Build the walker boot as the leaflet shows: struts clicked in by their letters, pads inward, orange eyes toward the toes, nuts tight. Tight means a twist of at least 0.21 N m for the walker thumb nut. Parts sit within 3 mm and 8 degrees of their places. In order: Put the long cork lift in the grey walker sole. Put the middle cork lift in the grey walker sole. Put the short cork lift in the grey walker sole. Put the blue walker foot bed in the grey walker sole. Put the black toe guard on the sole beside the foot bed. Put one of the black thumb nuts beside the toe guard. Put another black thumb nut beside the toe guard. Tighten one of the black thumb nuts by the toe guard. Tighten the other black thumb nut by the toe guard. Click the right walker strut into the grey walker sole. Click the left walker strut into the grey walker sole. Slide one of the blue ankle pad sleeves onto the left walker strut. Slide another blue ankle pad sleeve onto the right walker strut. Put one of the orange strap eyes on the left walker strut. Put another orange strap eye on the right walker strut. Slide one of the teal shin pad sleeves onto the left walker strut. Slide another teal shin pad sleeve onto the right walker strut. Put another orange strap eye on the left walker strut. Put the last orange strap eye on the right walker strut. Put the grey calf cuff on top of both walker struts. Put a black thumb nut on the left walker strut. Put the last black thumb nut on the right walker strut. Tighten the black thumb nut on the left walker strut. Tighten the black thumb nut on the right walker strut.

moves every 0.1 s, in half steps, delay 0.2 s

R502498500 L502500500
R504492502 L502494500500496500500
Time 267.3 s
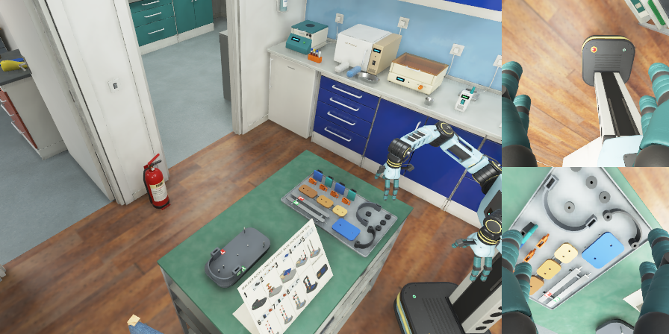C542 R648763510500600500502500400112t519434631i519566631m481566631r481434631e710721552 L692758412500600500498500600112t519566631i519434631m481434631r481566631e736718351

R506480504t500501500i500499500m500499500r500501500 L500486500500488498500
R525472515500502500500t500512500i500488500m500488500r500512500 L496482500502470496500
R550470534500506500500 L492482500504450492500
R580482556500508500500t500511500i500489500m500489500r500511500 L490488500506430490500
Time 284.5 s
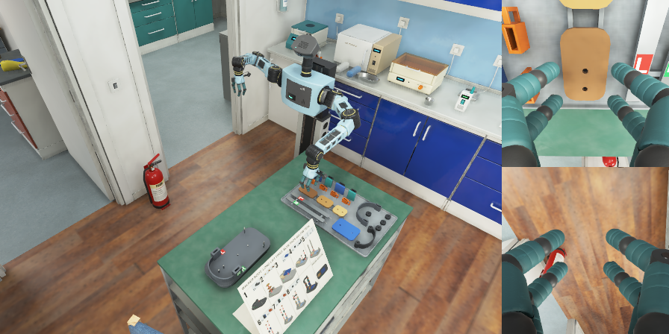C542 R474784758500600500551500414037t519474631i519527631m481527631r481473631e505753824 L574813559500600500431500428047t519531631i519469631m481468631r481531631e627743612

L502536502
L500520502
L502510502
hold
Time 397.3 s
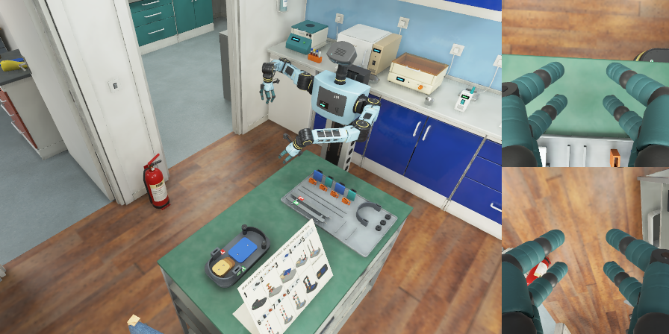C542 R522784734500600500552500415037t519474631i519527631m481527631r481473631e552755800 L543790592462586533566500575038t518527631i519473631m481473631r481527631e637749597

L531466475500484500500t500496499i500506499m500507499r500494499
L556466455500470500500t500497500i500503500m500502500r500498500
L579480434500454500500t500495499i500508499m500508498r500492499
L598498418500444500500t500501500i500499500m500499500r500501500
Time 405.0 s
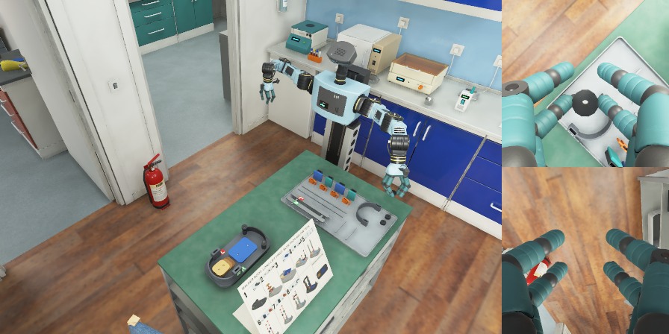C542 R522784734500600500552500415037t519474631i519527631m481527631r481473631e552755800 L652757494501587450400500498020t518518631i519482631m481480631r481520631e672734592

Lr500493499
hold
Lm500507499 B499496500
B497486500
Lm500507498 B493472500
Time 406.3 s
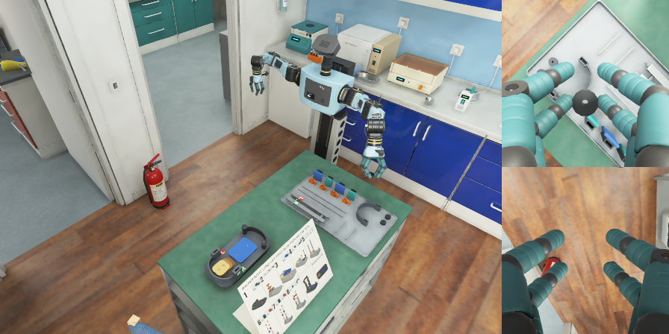C542 R502784766500600500552500415037t519474631i519527631m481527631r481473631e530755833 L632757526501587450400500498020t518518631i519482631m481480632r481519631e651734625

hold
B501499501
B502500502
B503498502
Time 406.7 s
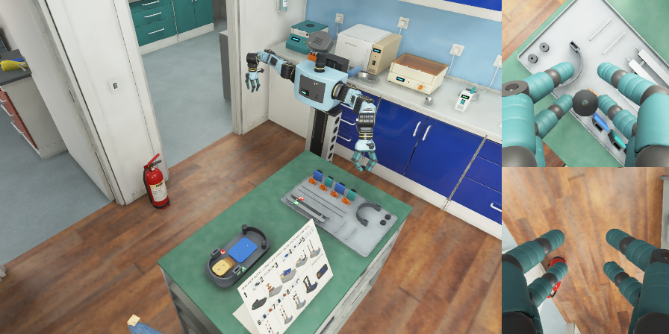C542 R498784772500600500552500415037t519474631i519527631m481527631r481473631e527755837 L629757533501587450400500498020t518518631i519482631m481481631r481519631e647734629

B504497502
Lm500510497r500490497 B505495503
B506495504
B507494505
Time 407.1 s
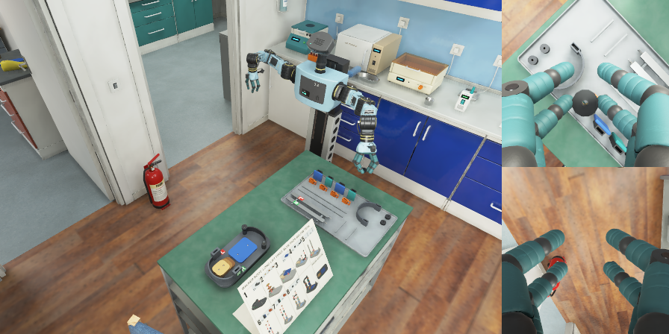C542 R497784771500600500553500415037t519474631i519527631m481527631r481473631e525755837 L629757532502587450400500497020t518518631i519482631m481481631r481519631e647734629

B508494505
B509494506
B509494506
B508493506
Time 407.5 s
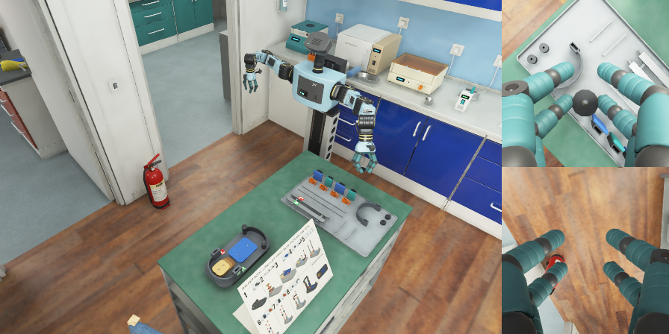C542 R493784769500600500554500416037t519474631i519527631m481527631r481473631e521755835 L628757531502587450400500496020t518518631i519482631m481481631r481519631e645734629

Lm500511496r500489497 B508493505
B509493505
B509493505
B508493506
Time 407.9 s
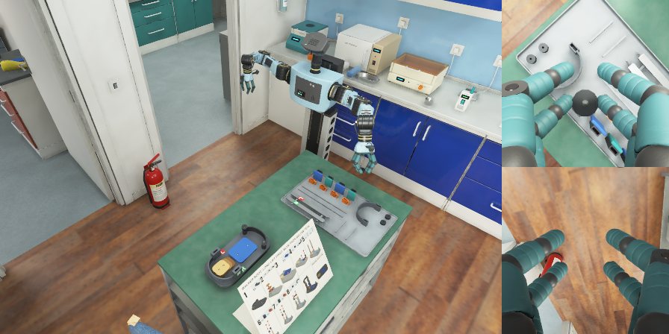C542 R488784766500600500555500417037t519474631i519527631m481527631r481473631e515755833 L627757531503587450400500494020t518518631i519482631m481481631r481519631e643734629

B507494505
Lr500488496 B507495505
B506495504
B505496504
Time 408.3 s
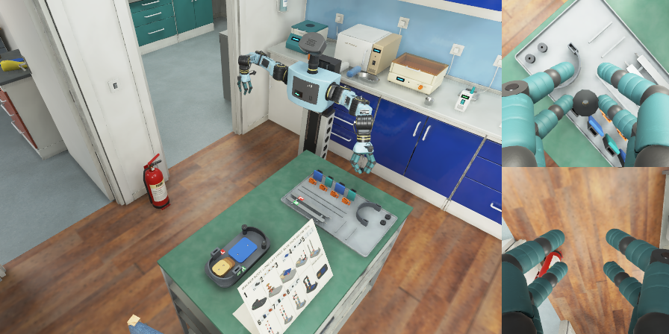C542 R483784763500600500556500417037t519474631i519527631m481527631r481473631e509755830 L626757531504587450400500492020t518518631i519482631m481481631r481520631e640734629

B504497503
Lm500511497 B504498502
Lr500487496 B503498501
hold
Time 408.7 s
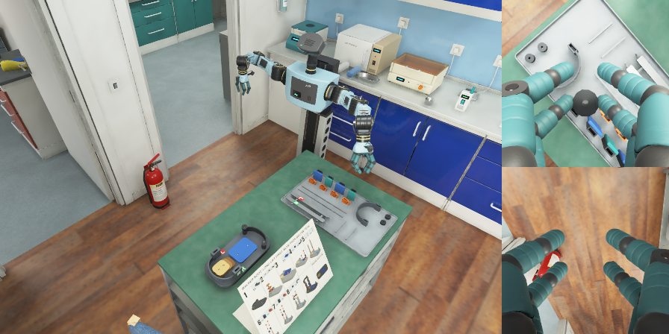C542 R481784762500600500557500418037t519474631i519527631m481527631r481473631e506755829 L626757530504587450400500491020t518518631i519482631m481481631r481520631e639734629

hold
B501499501
Lm500512496 B502498502
B504497503
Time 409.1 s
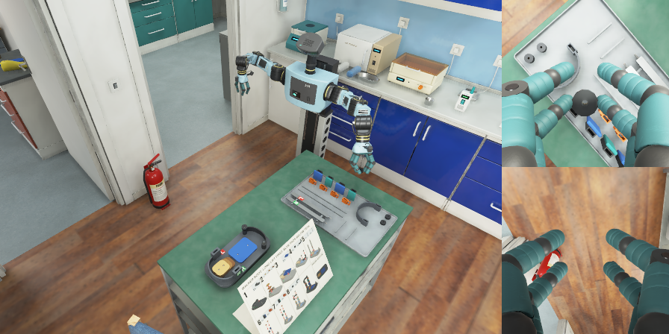C542 R480784761500600500557500418037t519474631i519527631m481527631r481473631e505755829 L625757530504587450400500491020t518518631i519482631m481480631r481519631e638734629

Lm500513496 B505496503
B506495503
Lr500487495 B506495504
B507495505
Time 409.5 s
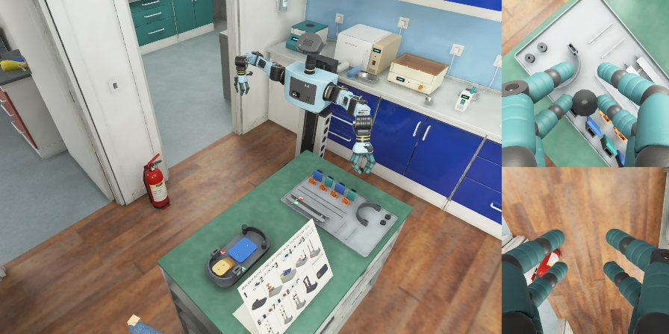C542 R478784760500600500558500419037t519474631i519527631m481527631r481473631e503755828 L625757530505587450400500491020t518518631i519482631m481480631r481519631e637734629

B508494505
Lm500513495 B508493505
Lm500514495 B508493506
B509493506
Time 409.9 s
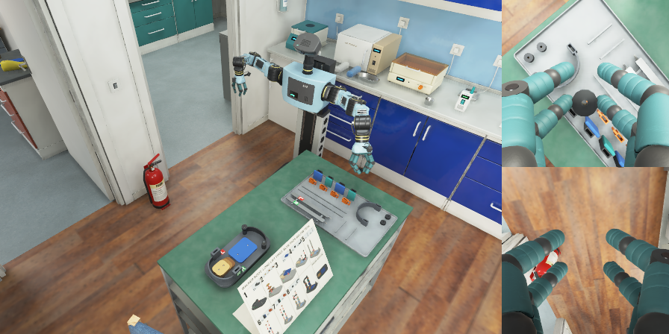C542 R474784758500600500559500419037t519474631i519527631m481527631r481473631e497755825 L624757530505587450401500489020t518518631i519482631m481480631r481519631e635734628

B509493506
B509493505
Lm500514495 B508494505
B508494505
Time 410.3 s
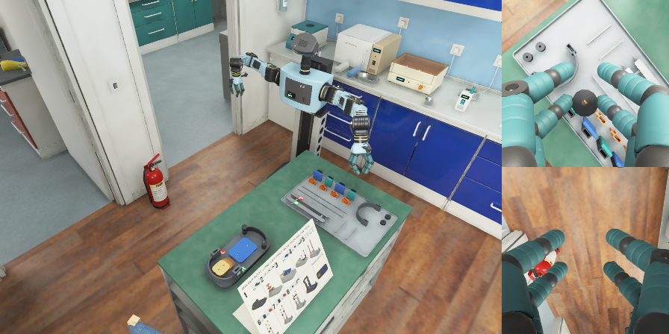C542 R469784755500600500560500420037t519474631i519527631m481527631r481473631e491755823 L623757529506587451401500488020t518518631i519482631m481481631r481519631e632734628

B507494505
B506495504
Lm500515495 B505496503
B504497503
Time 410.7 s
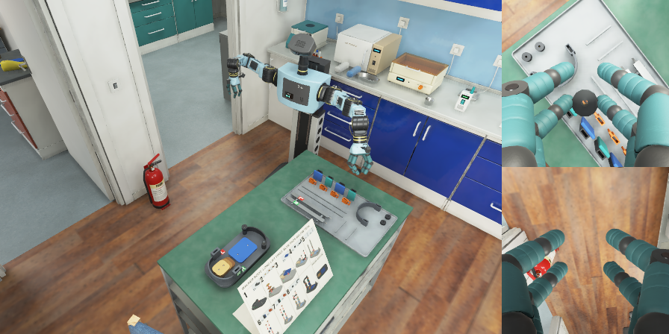C542 R465784752500600500562500421037t519474631i519527631m481527631r481473631e487755821 L622757529507587451401500486020t518518631i519482631m481481631r481519631e630734628

B504497503
hold
hold
hold
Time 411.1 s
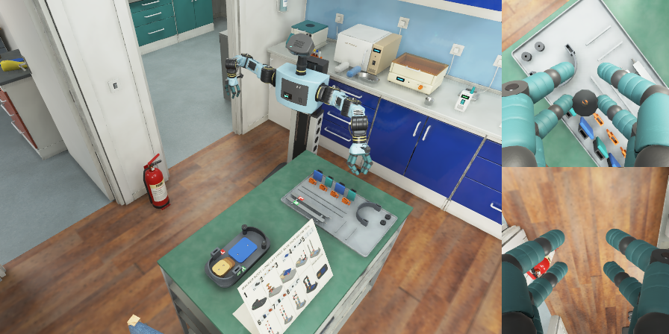C542 R463784751500600500562500422037t519474631i519527631m481527631r481473631e484755819 L622757529507587451401500485020t518518631i519482631m481481631r481519631e629734628

Lm500515494 B501499501
B503498502
B504497503
Lr500486495 B505496503
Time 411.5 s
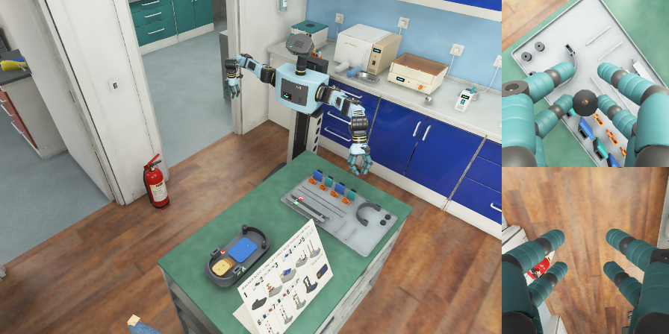C542 R463783750500600500562500422037t519474631i519527631m481527631r481473631e483755819 L622757529507587451401500485020t518518631i519482631m481481631r481519631e629734628

Lm500515495 B506495503
B507494504
Lr500485495 B507494505
B508494505
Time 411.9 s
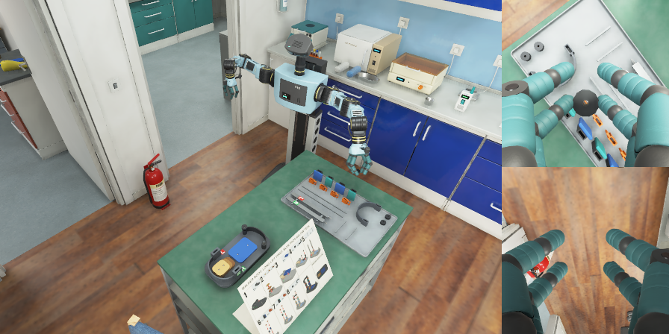C542 R460784749500600500563500422037t519474631i519527631m481527631r481473631e481755818 L621757528508587451401500484020t518518631i519482631m481482631r481520631e627734627

B508494505
B508493506
B508493506
Lr500484495 B509493506
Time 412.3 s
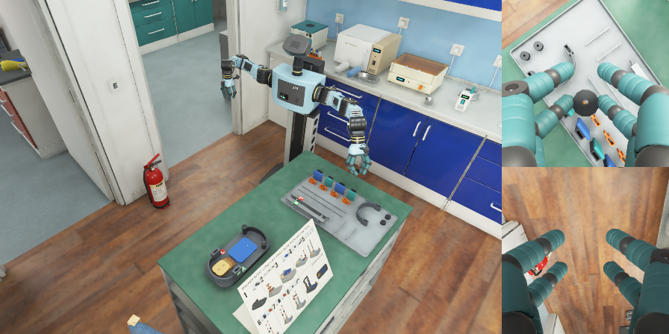C542 R457784746500600500564500423037t519474631i519527631m481527631r481473631e476755815 L621757528508587451401500483020t518518631i519482631m481481631r481519631e625734627

B509494505
B508494505
B507494505
B507494505
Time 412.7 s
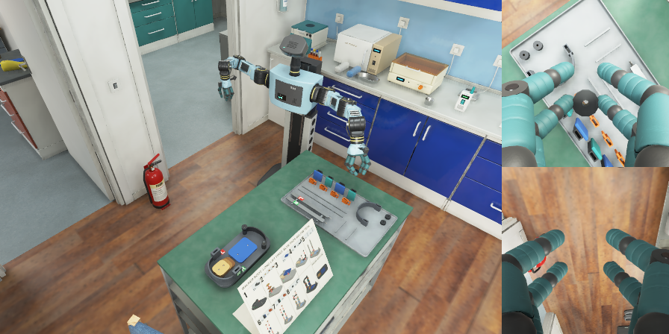C542 R452784743500600500565500424037t519474631i519527631m481527631r481473631e470755813 L620757527509587451402500481020t518518631i519482631m481481631r481519631e623734627

B506495504
Lr500484494 B505496503
B504497502
B503498502
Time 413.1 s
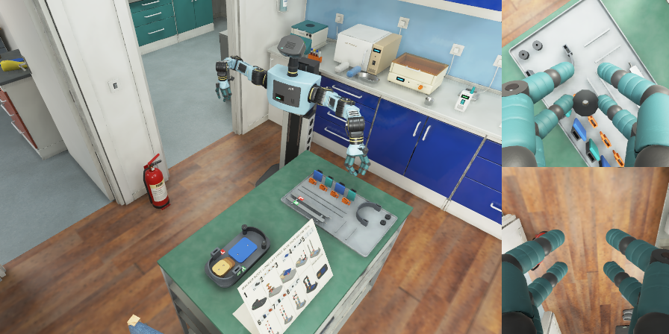C542 R448784740500600500566500425037t519474631i519527631m481527631r481473631e465755810 L619757527510587451402500480020t518518631i519482631m481481631r481519631e621734626

hold
hold
Lr500483494 B501499500
B502498501
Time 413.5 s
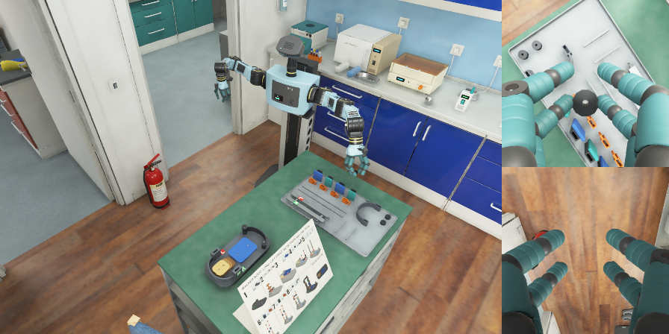C542 R447784739500600500567500425037t519474631i519527631m481527631r481473631e464755809 L619757527510587451402500480020t518518631i519482631m481481631r481519631e620734626

B503498502
B504497503
Lm500516495 B505496503
B505496503
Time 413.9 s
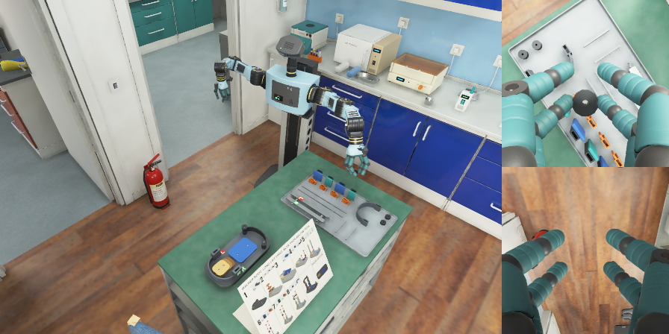C542 R446784738500600500567500426037t519474631i519527631m481527631r481473631e462755808 L618757527510587451402500479020t518518631i519482631m481481631r481519631e619734626

B506495504
B507495505
Lm500517494 B508494505
Lr500483493 B508494505
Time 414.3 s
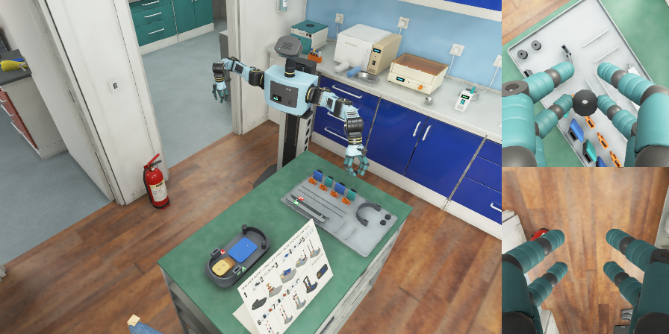C542 R444784736500600500568500426037t519474631i519527631m481527631r481473631e459755806 L618757526511587451402500478020t518518631i519482631m481481632r481519631e617734625

B508493505
B508493506
B509493506
Lm500517493 B509493506
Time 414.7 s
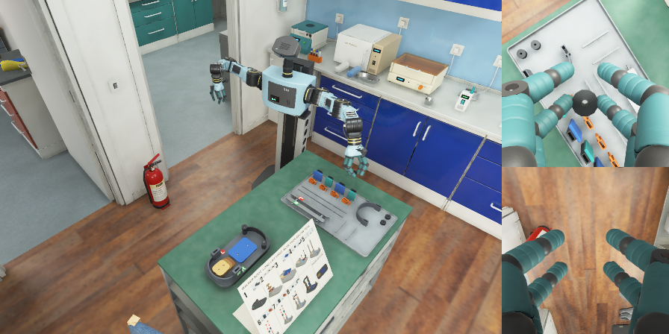C542 R440784733500600500569500427037t519474631i519527631m481527631r481473631e455755804 L617757526512587452403500477020t518518631i519482631m481481632r481519631e616734625

B509493506
B508493505
B508494505
B508494505
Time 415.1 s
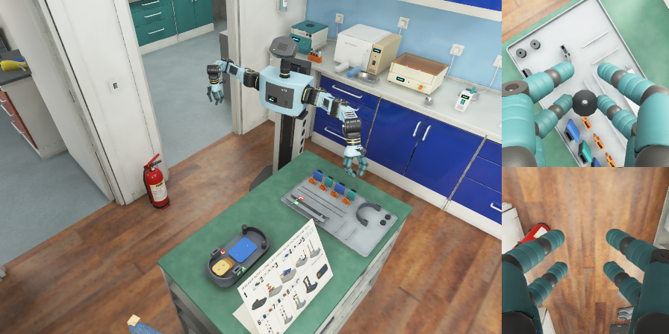C542 R436784730500600500570500428037t519474631i519527631m481527631r481473631e450755801 L616757525512587452403500475020t518518631i519482631m481481631r481519631e613734624

Lm500518493 B508494505
B507494504
B506495504
B505496503
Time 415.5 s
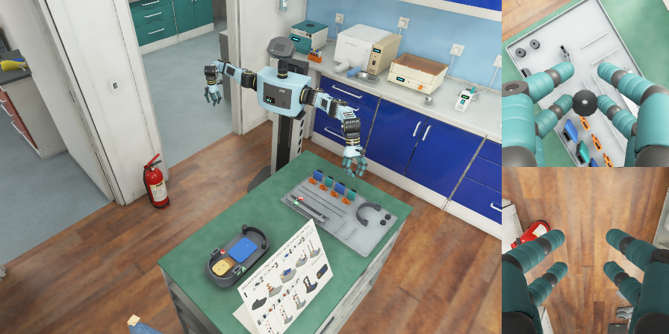C542 R432784727500600500571500429037t519474631i519527631m481527631r481473631e445755798 L616757525513587452403500474020t518518631i519482631m481481631r481519631e611734624

B504497503
B503498502
hold
hold
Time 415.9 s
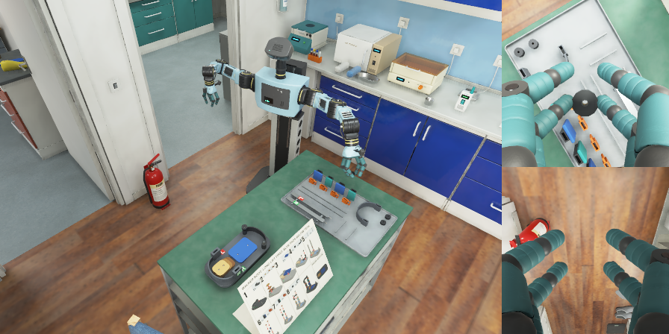C542 R429784725500600500572500430037t519474631i519527631m481527631r481473631e442755796 L615757524514587452404500473020t518518631i519482631m481481631r481519631e609734623

B501499501
hold
B502498502
B503497502
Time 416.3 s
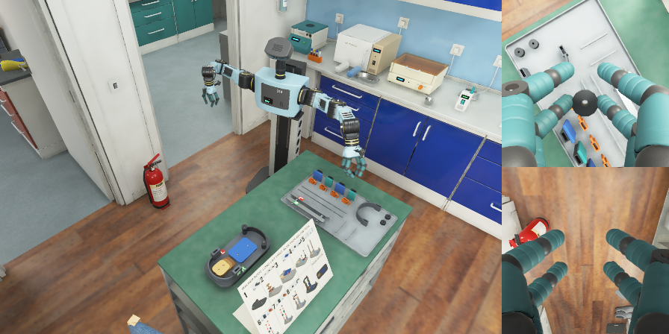C542 R429784724500600500572500430037t519474631i519527631m481527631r481473631e441755795 L615757524514587452404500473020t518518631i519482631m481481631r481519631e609734623

Lm500519492 B505496503
B505496503
B506495504
B507495504
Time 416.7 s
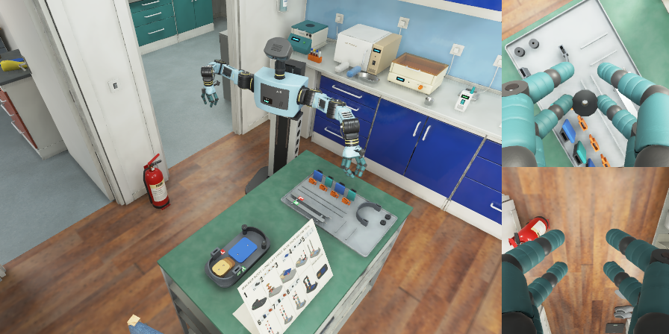C542 R427784723500600500572500431037t519474631i519527631m481527631r481473631e439755794 L615757524514587452404500472020t518518631i519482631m481481631r481519631e608734623

B508494505
B508494505
B508493506
Lm500518493 B509493506
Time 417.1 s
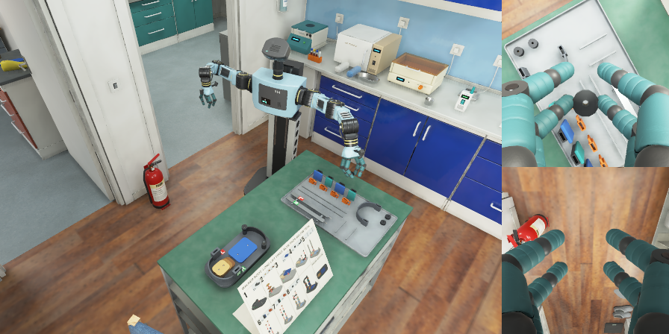C542 R424784720500600500573500432037t519474631i519527631m481527631r481473631e435755791 L614757524514587452404500471020t518518631i519482631m481482631r481519631e606734622

B509493506
Lr500482493 B509493506
B508493505
B508494505
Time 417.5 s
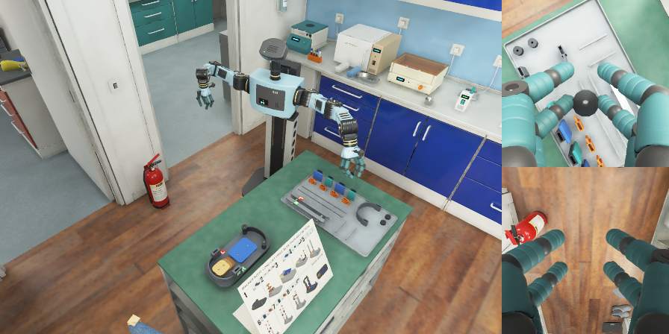C542 R420784716500600500574500433037t519474631i519527631m481527631r481473631e430755788 L613757523515587453405500469020t518518631i519482631m481482631r481519631e604734622

B508494505
B507495505
B506495504
B505496503
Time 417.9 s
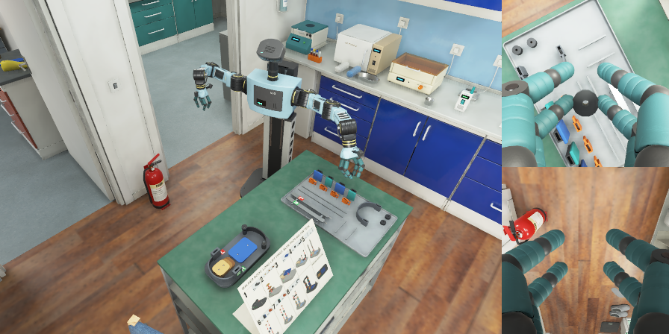C542 R417784713500600500575500434037t519474631i519527631m481527631r481473631e425755784 L612757522516587453405500468020t518518631i519482631m481482631r481519631e602734621

Lr500481493 B504496503
B503498502
hold
B501499500
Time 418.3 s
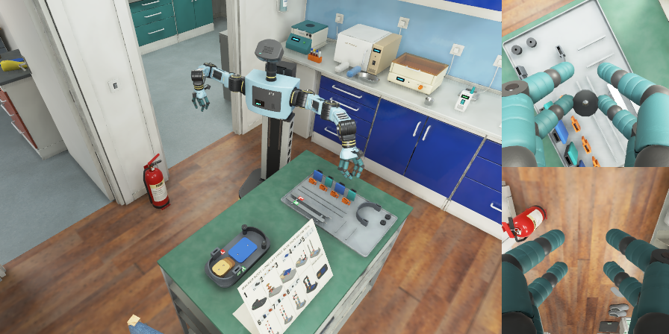C542 R414784710500600500576500435037t519474631i519527631m481527631r481473631e422755782 L612757522517587453406500467020t518518631i519482631m481481631r481519631e600734621

hold
B502499501
B503498502
Lm500518494 B504497503
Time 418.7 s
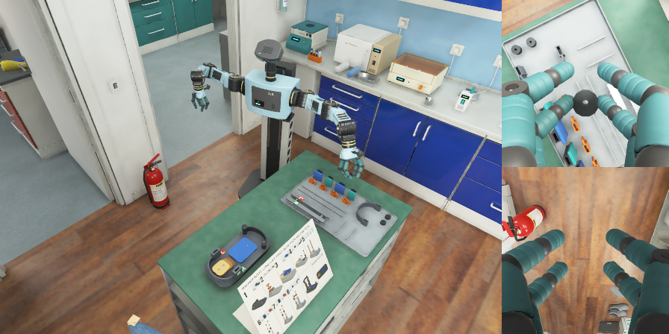C542 R414784710500600500576500435037t519474631i519527631m481527631r481473631e421755781 L612757522516587453406500467020t518518631i519482631m481481631r481519631e600734620

B504496503
B505496503
Lr500481493 B506495504
Lm500519493 B507495505
